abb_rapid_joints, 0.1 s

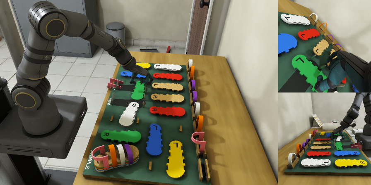R joints -6 19 42 118 -68 40 96, 417 257 56, 0 0 -100, 100 -1 0, 29, tips 13 11 91, 13 69 91, 5 37 62. Torso joints 461. Base. Camera 488 -570 650, -8 79 -61, 99 10 1
MoveAbsJ [-5.9,18.7,42.1,117.7,-68.4,40.2,95.8], vmax, fine, tool0;
g_MoveTo 29.4;
Set_thumb [13.1,10.6,90.6];
Set_index [12.9,68.5,91.2];
Set_middle [5.0,36.7,62.3];
Set_torso [461.1];
Set_base [0.0,0.0,0.0];

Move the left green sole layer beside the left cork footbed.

MoveAbsJ [-9.9,22.6,41.8,116.1,-72.2,42.8,101.2], vmax, fine, tool0;
g_MoveTo 29.2;
Set_thumb [13.0,10.4,90.6];
Set_index [12.9,68.7,91.2];
Set_middle [5.0,36.7,62.4];
